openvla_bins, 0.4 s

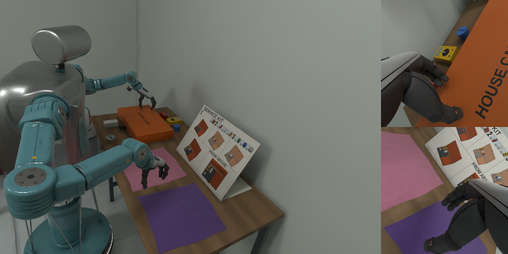R -144 208 881, -12 88 47, 63 -30 72, 70, tips 15 4 124, 21 89 125, 4 90 125. L -296 -132 1524, -12 88 46, -99 -7 -14, 54, tips 16 -12 125, 21 -81 125, 4 -81 125. Base. Camera 730, 12 -88 -47

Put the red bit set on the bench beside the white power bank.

128 128 128 128 128 128 186 128 128 128 128 128 128 128 128 128 169 120 154 135 76 102 143 128 128 128 128 128 128 128 128 128 128 128 128
